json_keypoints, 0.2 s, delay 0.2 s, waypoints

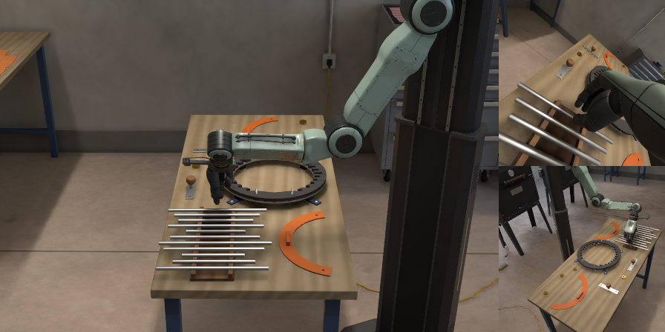R 347 -497 77, 0 0 -100, -80 -60 0, 15, tips 20 39 149, 30 73 150, 8 73 150, -13 48 80. Base. Camera 1795 726 1140, -71 -54 -45, -60 80 0
{"arm": {"points": [347.0, -497.3, 197.0, 361.2, -487.1, 77.0, 333.2, -507.9, 77.0], "thumb": [19.7, 38.8, 149.0], "index": [30.4, 72.7, 150.3], "middle": [8.2, 72.8, 150.0], "ring": [-13.4, 48.3, 80.3]}, "base": [0.0, 0.0, 0.000]}

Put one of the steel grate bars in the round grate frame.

{"arm": {"points": [347.4, -497.7, 167.0, 360.9, -486.9, 47.0, 333.5, -508.1, 47.0], "thumb": [19.6, 39.4, 148.5], "index": [30.4, 72.2, 149.8], "middle": [8.2, 72.1, 149.6], "ring": [-13.5, 48.3, 79.9]}, "base": [-0.3, 0.0, 0.000]}
